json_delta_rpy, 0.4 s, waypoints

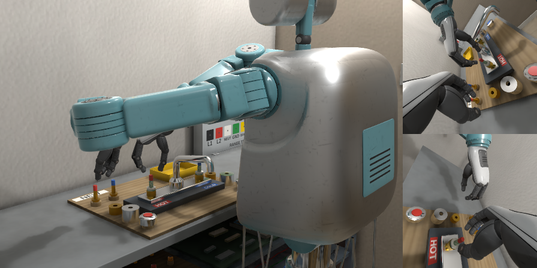R 442 141 132, 0 0 -100, 70 72 0, 33, tips 15 23 124, 24 70 125, 7 71 125. L 477 289 143, 27 12 -95, -40 92 0, 23, tips 15 -28 124, 24 -66 125, 6 -66 125. Base. Camera -545 1053 546, 64 -73 -23, -75 -66 0

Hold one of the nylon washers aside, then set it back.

{"right": {"position": {"x": 1.1, "y": -0.1, "z": -5.9}, "rotation": {"roll": 0.0, "pitch": -0.1, "yaw": 0.1}, "thumb": {"thumb_x": 0.1, "thumb_y": -0.6, "thumb_z": -0.1}, "index": {"index_x": -0.2, "index_y": 0.3, "index_z": -0.2}, "middle": {"middle_x": 0.0, "middle_y": -0.6, "middle_z": -0.5}}, "left": {"position": {"x": 0.1, "y": -0.2, "z": -0.2}, "grip": 0.23, "thumb": {"thumb_x": -0.1, "thumb_y": 0.0, "thumb_z": -0.5}, "index": {"index_x": 0.0, "index_y": 0.3, "index_z": 0.2}, "middle": {"middle_x": 0.0, "middle_y": -0.1, "middle_z": 0.0}}, "base": {"forward": 0.1, "left": -0.2, "turn_left": 0.0}}
